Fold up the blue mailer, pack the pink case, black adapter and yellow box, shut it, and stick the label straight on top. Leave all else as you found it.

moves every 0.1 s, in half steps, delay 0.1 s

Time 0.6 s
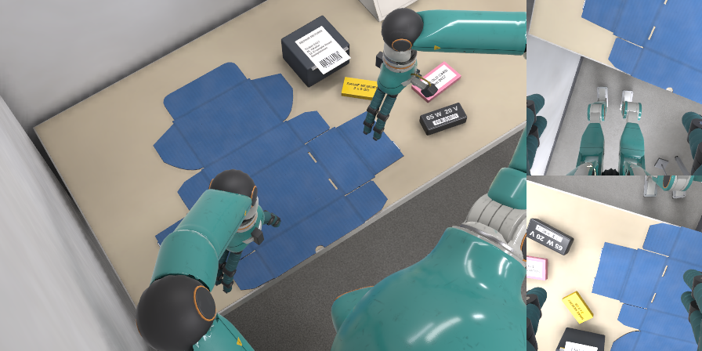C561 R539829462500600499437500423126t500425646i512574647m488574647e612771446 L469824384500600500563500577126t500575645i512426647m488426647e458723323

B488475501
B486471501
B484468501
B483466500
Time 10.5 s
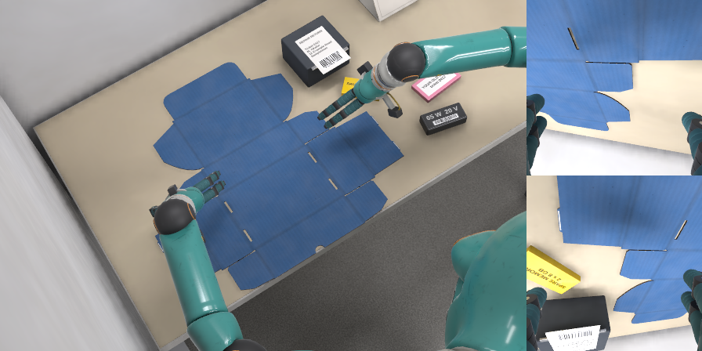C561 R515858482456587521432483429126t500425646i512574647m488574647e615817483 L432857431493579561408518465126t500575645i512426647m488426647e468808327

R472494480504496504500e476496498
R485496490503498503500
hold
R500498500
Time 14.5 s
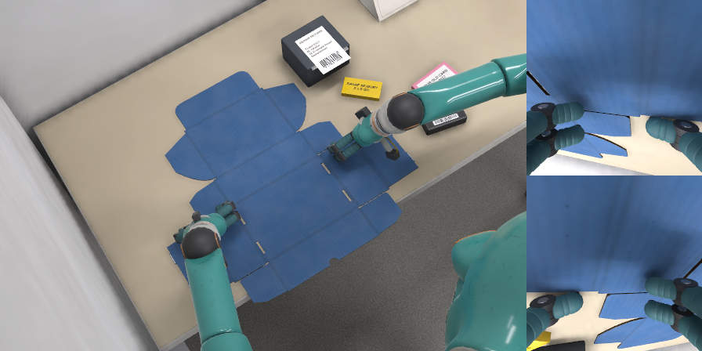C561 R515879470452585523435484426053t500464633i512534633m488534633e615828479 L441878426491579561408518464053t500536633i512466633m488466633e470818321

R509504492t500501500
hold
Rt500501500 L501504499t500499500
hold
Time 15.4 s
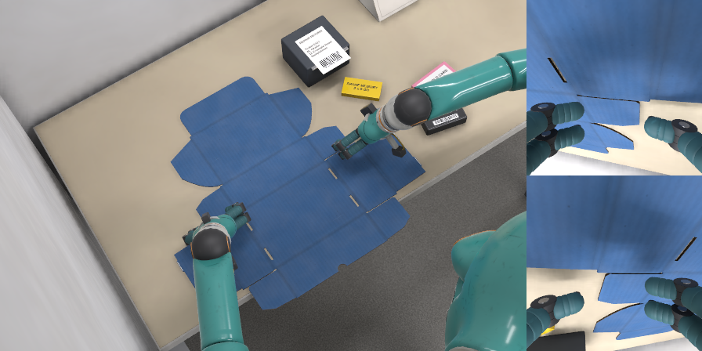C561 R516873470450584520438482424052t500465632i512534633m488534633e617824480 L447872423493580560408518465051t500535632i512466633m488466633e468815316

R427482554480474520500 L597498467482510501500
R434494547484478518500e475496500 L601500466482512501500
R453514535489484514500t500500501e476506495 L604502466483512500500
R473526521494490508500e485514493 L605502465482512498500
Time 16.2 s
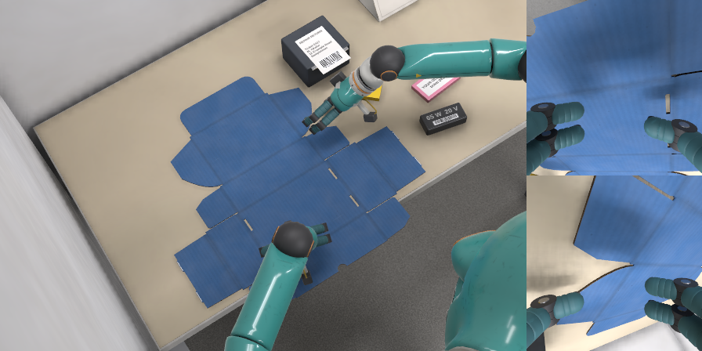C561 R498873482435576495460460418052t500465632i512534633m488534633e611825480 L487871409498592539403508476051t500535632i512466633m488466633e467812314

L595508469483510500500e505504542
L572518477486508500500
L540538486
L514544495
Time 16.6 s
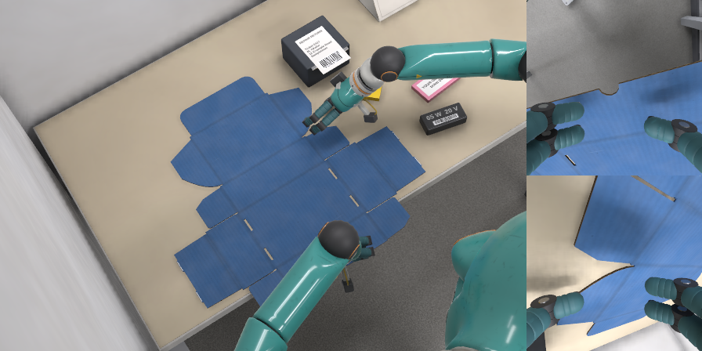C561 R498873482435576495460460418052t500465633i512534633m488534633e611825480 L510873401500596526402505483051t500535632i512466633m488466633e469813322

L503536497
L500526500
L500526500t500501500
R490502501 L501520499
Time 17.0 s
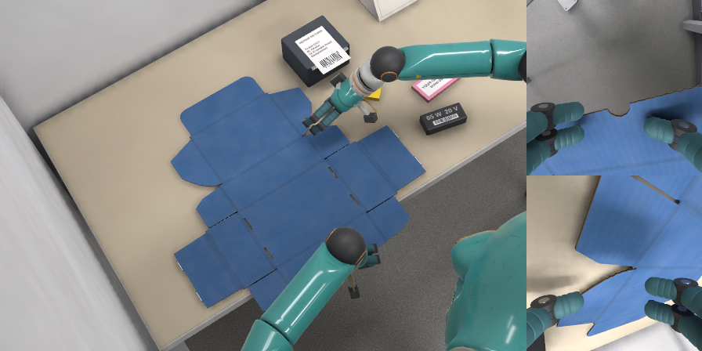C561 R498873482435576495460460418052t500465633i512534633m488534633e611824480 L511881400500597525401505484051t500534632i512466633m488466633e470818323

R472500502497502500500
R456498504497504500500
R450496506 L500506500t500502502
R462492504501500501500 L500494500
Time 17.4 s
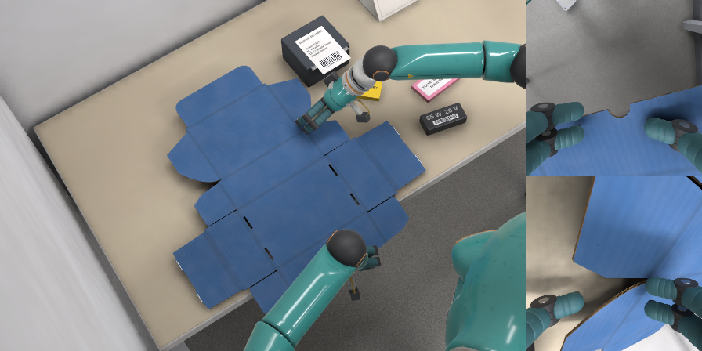C561 R493873483435576495458459419052t500465633i512534633m488534633e605825478 L512883400500597525401504484051t500534631i512466633m488466633e470819323

R483486500503494500500 L500474500
R499488499503492500500 L493460510504502499500t500502502
R501492499 L486456525514504497500e492474491
Rt500500499 L477464542523506495500t500499500e493482482
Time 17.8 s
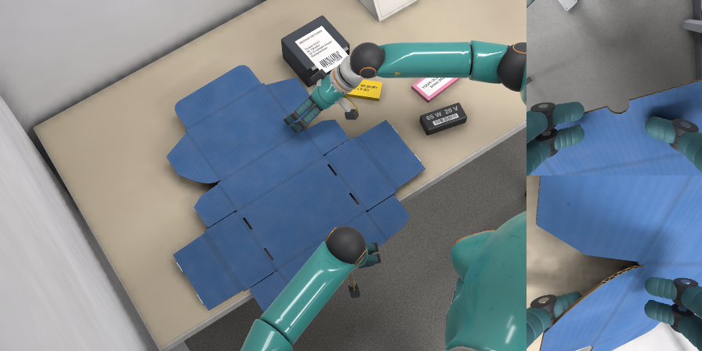C561 R488871483436576494461460417052t500465633i512534633m488534633e601824478 L511878401501596526401505484052t500536633i512466633m488466633e470817323

L467476560533510493500e497498475
L460488570538512493500t500499499e500512472
L457490573541512493500e503518475
Rt500501500 L462496567540510495500e506522480
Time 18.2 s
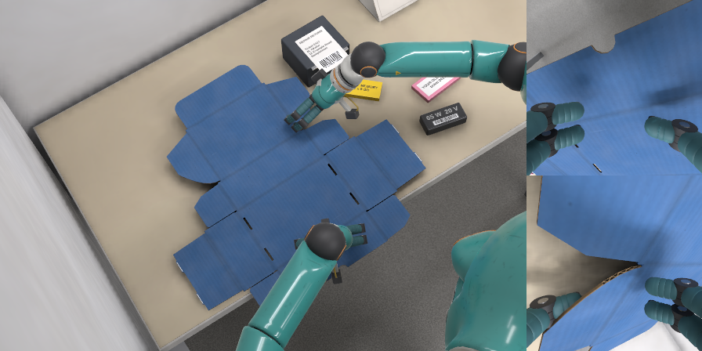C561 R488871483435576494461460417052t500465632i512534633m488534633e601824478 L505872413507588546401512493052t500535633i512466633m488466633e469816318

L470512555533508496500
L478524538523506497500
L490528518
L499524504
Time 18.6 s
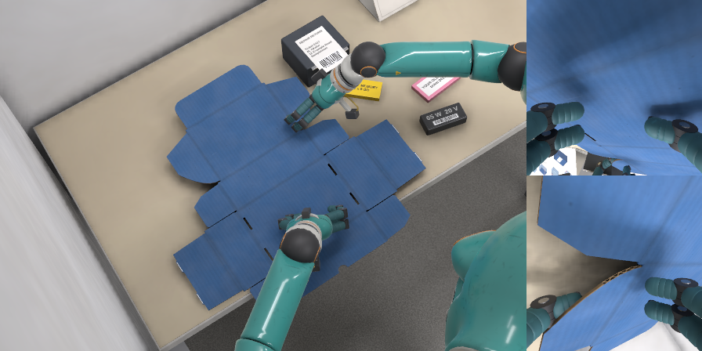C561 R488871483435576494461460417052t500465632i512534633m488534633e601824478 L498873426514575565401516502052t500535632i512466633m488466633e470821316

L501522499
L501520496
L501518496t500501501
hold
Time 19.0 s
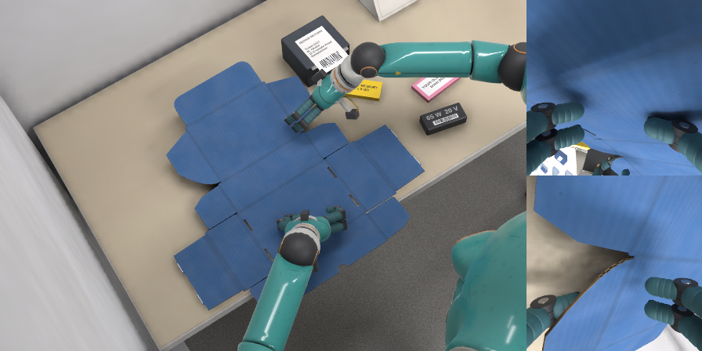C561 R488871483435576494461460417052t500465632i512534633m488534633e601824478 L498877427513574566401515503051t500534631i512466633m488466633e471823316

hold
L503512497t500502502
hold
hold
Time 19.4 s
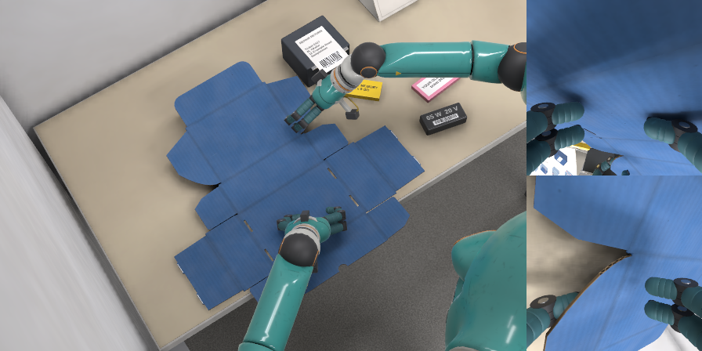C561 R488871483435576494461460417052t500465632i512534633m488534633e601824478 L498877427513574567401515503051t500534631i512466633m488466633e472824316

R501488496504492499500 L504512496t500502502
R504476490507482499500 L503514494
R509464483513472499500
R514454475516464499500 Lt500503502
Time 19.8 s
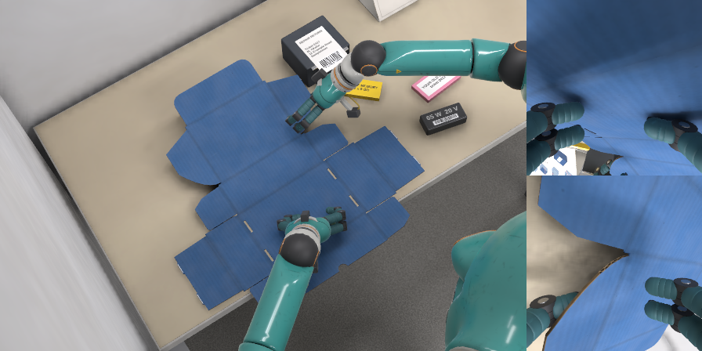C561 R489869482436576491466462414053t500464632i512534633m488534633e601823478 L498877427513573567401514503051t500534631i512466633m488466633e472824316

R522450471517460497500t500502499
R527450468517460497500 Lt500503503
R530452465516460499500
R534454464516462499500
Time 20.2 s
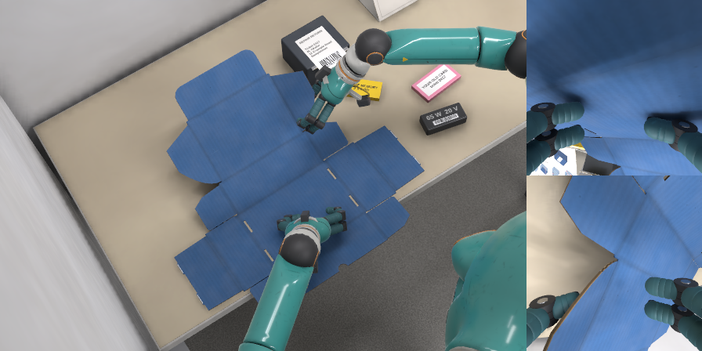C561 R493860476440578484489472405053t500464633i512534633m488534633e603817481 L498877427513573567401514503051t500534631i512466633m488466633e472824316

R537458461517462497500t500503499 L503514497
R540462458517460497500
R542470454517460497500
R544476451517462497500 Lt500504502
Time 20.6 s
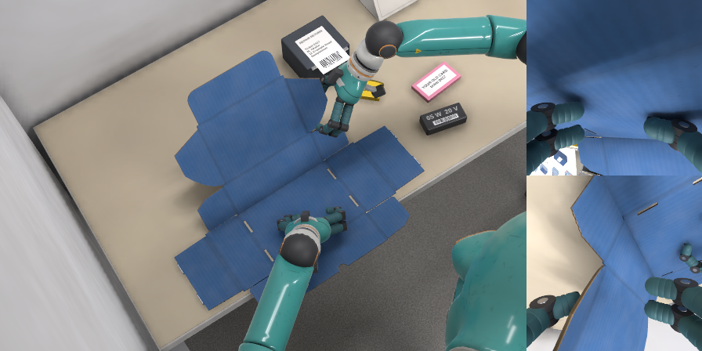C561 R502850467447581477520486403053t500464632i512534633m488534633e608812483 L498877427513573567401514503051t500534632i512466633m488466633e472824316

R544484448517464497500
R546492447516468499500
R547502443516472502500t500503499
R547512440517478503500
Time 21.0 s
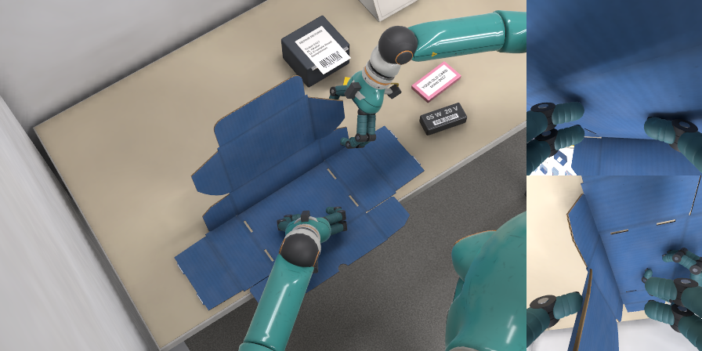C561 R512847456454585474545497411053t500464632i512534633m488534633e612808485 L498877427513573567401514503051t500535631i512466633m488466633e472824316

R543522438516486504500 Lt500503501
R539530442514494506500t500503499
R527526456511498506500
R514514475t500502499
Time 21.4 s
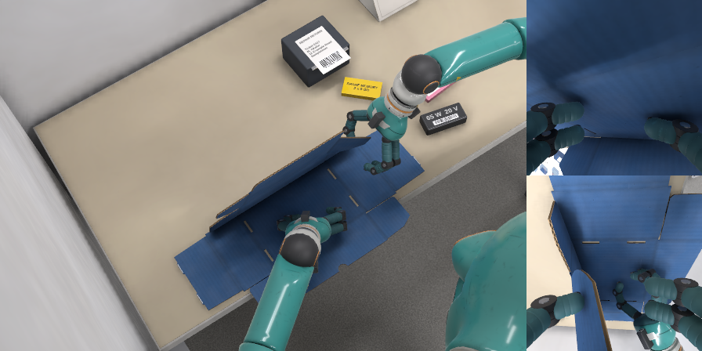C561 R522851444453586480555510417052t500465632i512534633m488534633e618809485 L498878427513573567401514503051t500535631i512466633m488466633e472824316

R506506489501498501500
R499500501
R477486534492500494500t500501500
R457470565483502488500 Lt500502502
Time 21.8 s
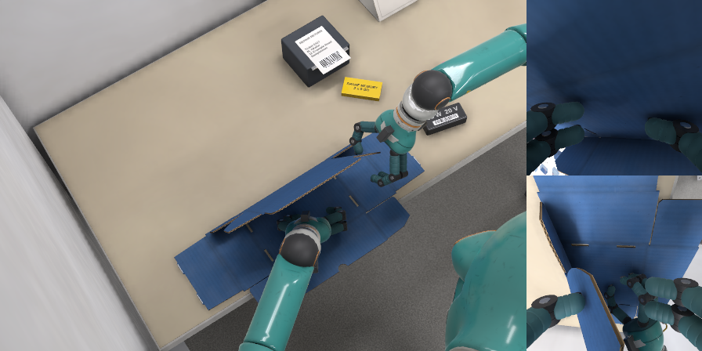C561 R524852440452586482555513418051t500466631i512534633m488534633e619810485 L498878427513573567401514503052t500535631i512466633m488466633e472824316

R447470577480510491500t500500501e469482502 L501514496
R450482574480520494500t500499501
R452498572480532497500
R458510566482540501500 Lt500502501
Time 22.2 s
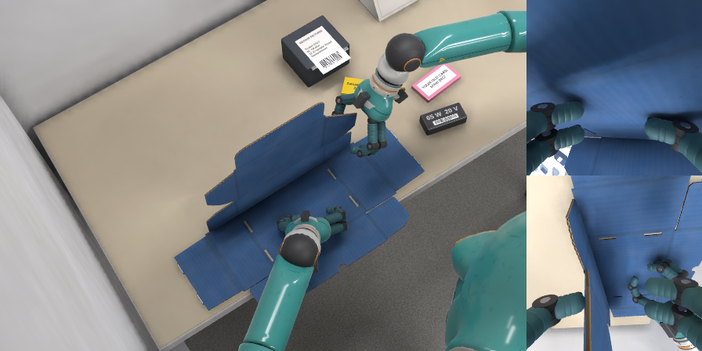C561 R514847455456586473549498413051t500466632i512534633m488534633e613807485 L498878427513573567401514503051t500535631i512466633m488466633e471824316

R477524565483542503500t500499500 Lt500501501
R495534561486538503500 L503512494
R509532550489536497500 L503502494i500500501
R518526530493534490500 L503488494
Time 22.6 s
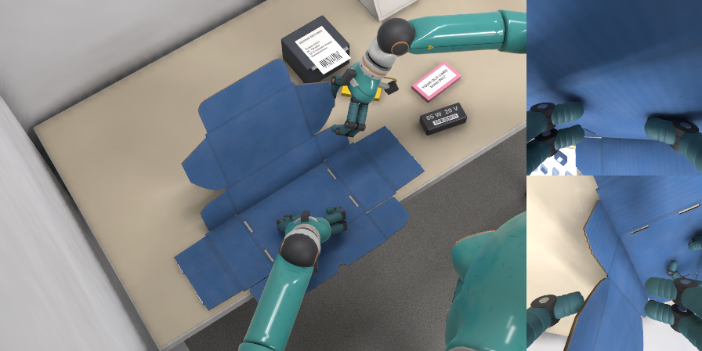C561 R508852469448582476522486404052t500465632i512534633m488534633e614811485 L498878427513573567401514503051t500535631i512466633m488466633e471824316

R520512506497530483500 L503464494499498499500e493476498
R520502489500528477500 L503444494499498501500t500500501e489464500
R519498482502528473500 L504452487493504513500
R520500478502528473500 L506474477488512522500
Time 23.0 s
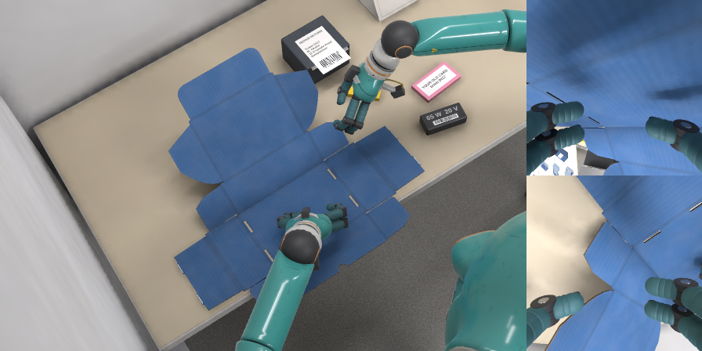C561 R512855472453587485497482402052t500465632i512534633m488534633e615809485 L498870426512574566401514502053t500536632i512466634m488466633e470820315

R520496480500528475500 L506486472485518531500t500499500
R520496480499528473500 L506494466483520537500
R519498479500526472500 L506498466481522538500
R519498479502526473500 L506498466481522538500e494466523
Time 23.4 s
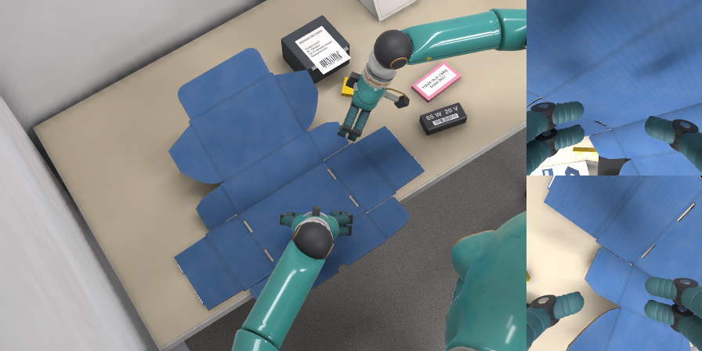C561 R517854468469595494473486405052t500465632i512534633m488534633e609805485 L499867419502582557401493513052t500535632i512466634m488466633e468813317

R519498482502528473500 L506498466481522538500
R519498482500528475500 L508498465481522538500
R517498480499528473500 L509498466481520538500
R517498480499528473500 L509498466483520539500
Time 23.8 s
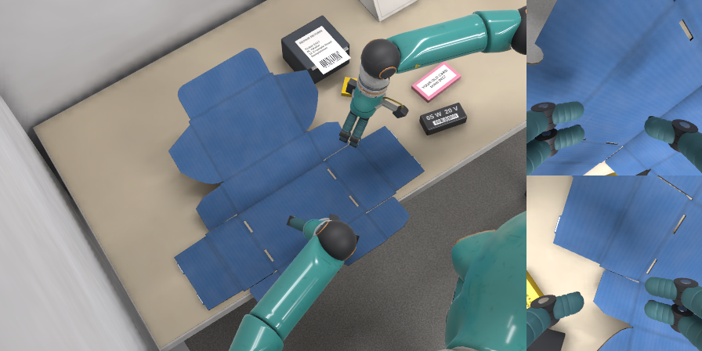C561 R522854464488599500452494412052t500465632i512534633m488534633e601803484 L500866412486587547410469532052t500535632i512466634m488466633e467807322

R516500479500526475500 L508498465481522538500
R510504479502524476500 L508498465481522538500e504482538
R490514470500520480500 L508498465481520538500e505482542
R472526460500514486500 L509502466481520538500
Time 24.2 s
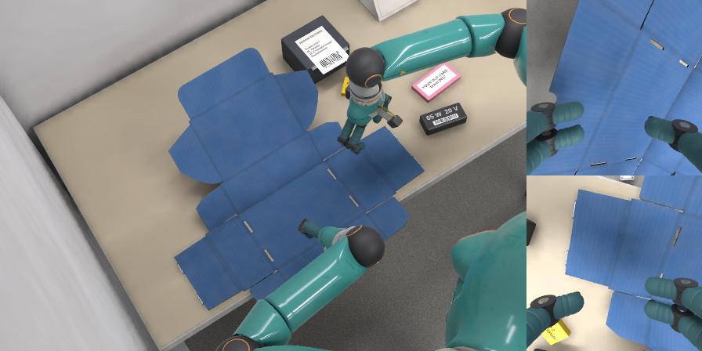C561 R525853460507600501436506424052t500465632i512534633m488534633e593802481 L501866404467586539429450550052t500535632i512466634m488466633e467804329

R451538450500508492500 L506506469483520534500
R436548445 L505514473486516528500
R429552444 L504530482490510518500
R434554450 L503542492496504510500
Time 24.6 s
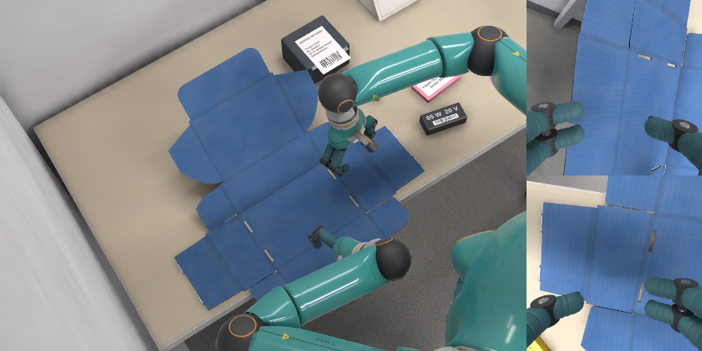C561 R516861449515599501431511428052t500465632i512534633m488534633e579807474 L502867397451580535452442565052t500535632i512466634m488466633e469803337

R458558466 L501550496
R480560483 L501552499e507528502
R496548496 L501544499
R500534500 L500530503
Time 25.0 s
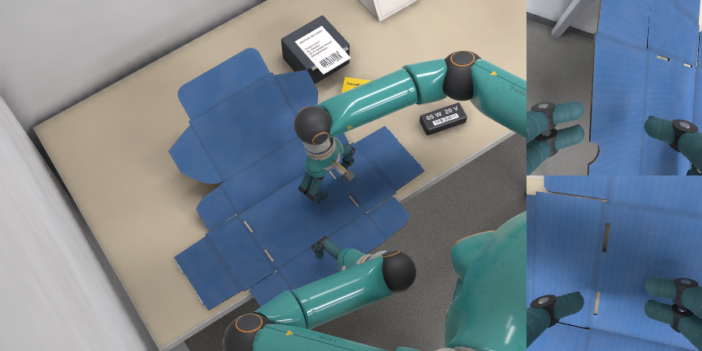C561 R506872442515599501431511428052t500465632i512534633m488534633e569813465 L503876395448578534456441567052t500535632i512466634m488466633e471810339

R500524500 L487514518
R500518500 L477504534
R499512501 L478500529
R501510501 L490500515
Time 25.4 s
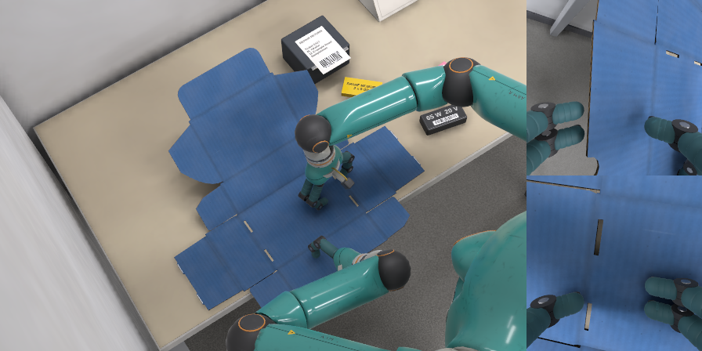C561 R506879441514599501431510428052t500465632i512534633m488534633e569815464 L501881398448578534455441567052t500535632i512466634m488466633e472811339

L497500506
hold
Rm500502502
hold
Rm500502503 L499498501500502497500
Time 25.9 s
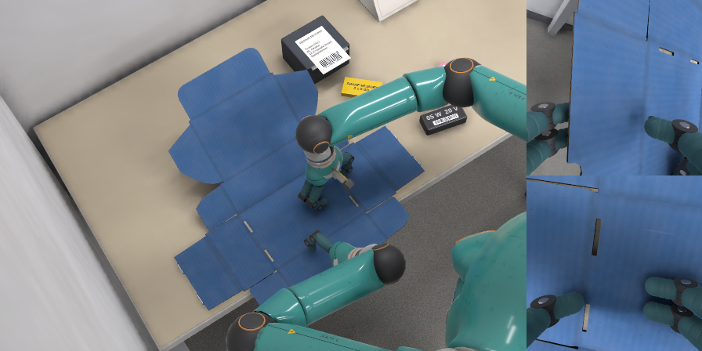C561 R506879441513599500431510428051t500465632i512534633m488533632e570816464 L499881401448578534455441567052t500535632i512466634m488466633e472811339

R503512503m500503503 L493484510495506486500
R503516503 L487468515489510474500
R503516503m500503504 L486458517489512466500
Rm500504504 L487454518492512463500i500501499e481436457
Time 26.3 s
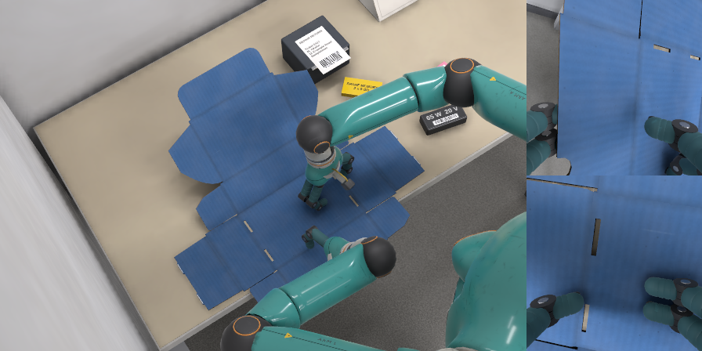C561 R506879441513599500431509428051t500465632i512534633m488533632e570816464 L498879402455583534454446570052t500535632i512466634m488466633e470805336

R504516504i500500501m500505505 L484452524495512463500i500503499
Ri500501501m500506505 L481456529495512463500i500504498
Rm500507505 L477464536491508465500i500505498
L473472541485506467500m500504499
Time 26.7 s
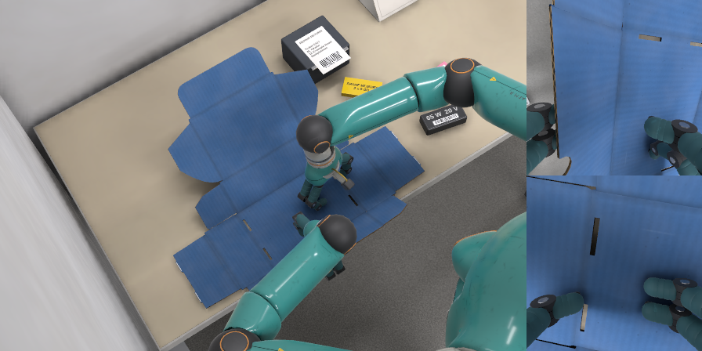C561 R505879441512599500431508428050t500465632i512533632m488531631e570816464 L496871406481593531448464577055t500535632i512463634m488463634e466794328

Ri500501502m500508506 L471482545478504471500i500505499m500505498
Ri500501502m500508506 L471490548473502473500
Rm500508506 L471500551471500476500i500505499m500506498
Rm500509506 L471510548469500477500i500505499m500506498
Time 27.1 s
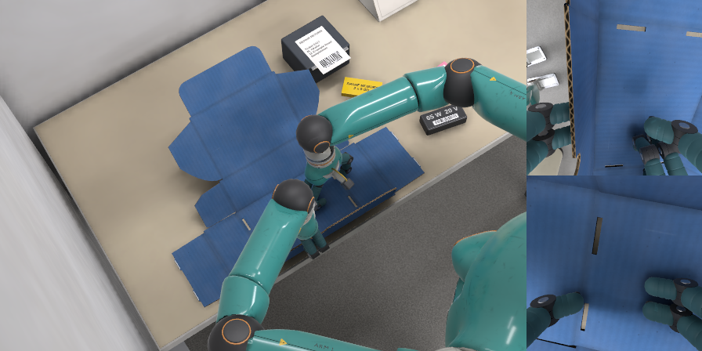C561 R505879441512599500431508428051t500465632i512534633m488532632e570816465 L490866414506599516445490583054t500535632i512465633m488464634e468792335

L477514539475500483500
L481512529483500488500i500505499
Rm500510505 L488508517
L496502504499500501500m500504499
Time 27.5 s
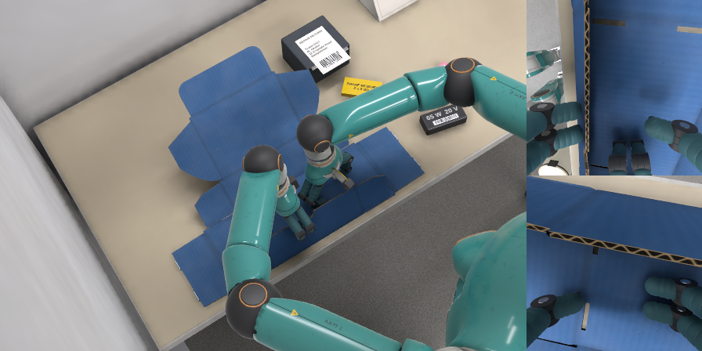C561 R505879441512599500431508428051t500465632i512534634m488533633e570816465 L486869422519598498445513583052t500535632i512465633m488466633e474797350

L507492487510500510500
Ri500500499m500511506 L519486468521500516500m500503500
Ri500500499 L527486454522500517500m500502500
L533494445518500513500
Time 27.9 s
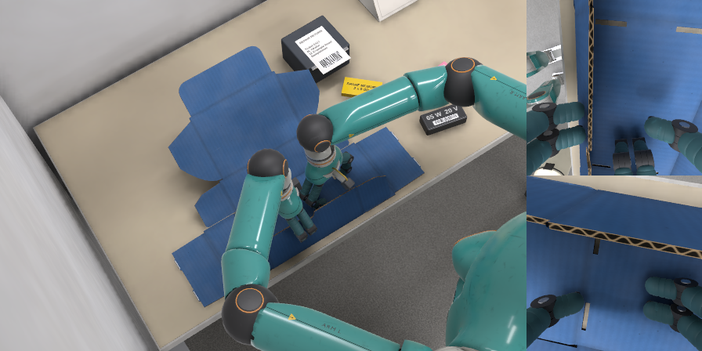C561 R505879441512599500431508428052t500465632i512535634m488533633e570816465 L488867419514599505445503584050t500535632i512468633m488468632e471794343

Rm500511506 L535504438510500507500m500500501
Rm500512506 L533510437i500498500m500499501e488488450
L525508454i500497501m500498501
L514506472i500497501m500498500
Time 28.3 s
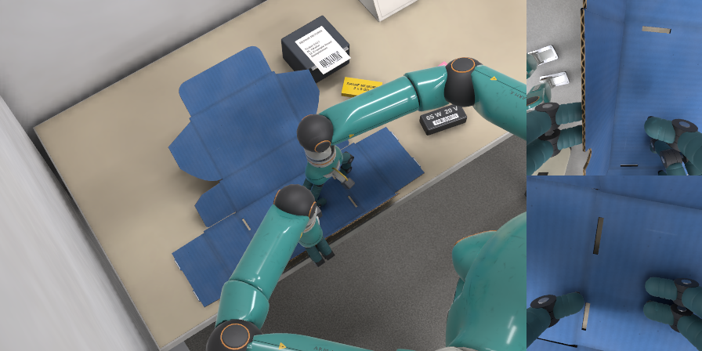C561 R505879441511599500431508428052t500465632i512534633m488533633e570816465 L495867407507599514445492583049t500535632i512469632m488469633e467791330

L506504486m500498500
Rm500513506
L499500501i500499500
hold
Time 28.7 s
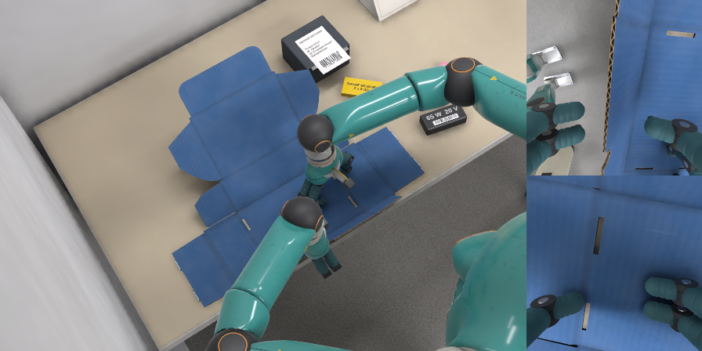C561 R505879441511599500431508428052t500465632i512534633m488533633e570816465 L497868402507599514445492583051t500535632i512467633m488467633e466791327

hold
Rm500513506
hold
Rm500514506 L496502501
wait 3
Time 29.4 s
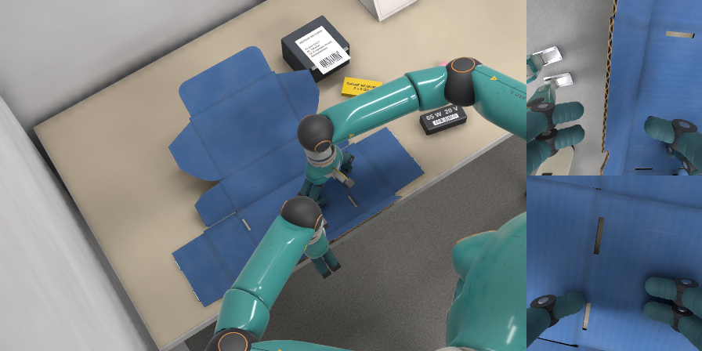C561 R505879441512599500431508428052t500465632i512534633m488534633e570816465 L497868403508599514445493583051t500535632i512466633m488466633e466791327

L496504501500502500500t500492497i500508497m500508497
Rm500514506 L493508501500504500500t500488497i500512497m500512497
L492510500
L493508501500502500500t500492499i500511499m500511499
Rm500515506 L493506504497502500500t500495500i500505500m500505500
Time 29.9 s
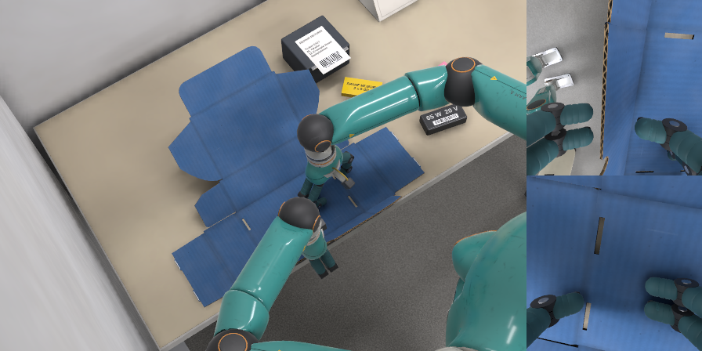C561 R505879441512599500431508428052t500465632i512534633m488534633e570816465 L496869402508599514447493584032t500525630i512476631m488476631e466791327

L490506510496502501500t500496500i500505500m500505500
L481510518490500507500t500499500i500505500m500505500
Rm500515507 L476516524486498508500t500498500m500504500
L477528522486498508500t500497500m500499500
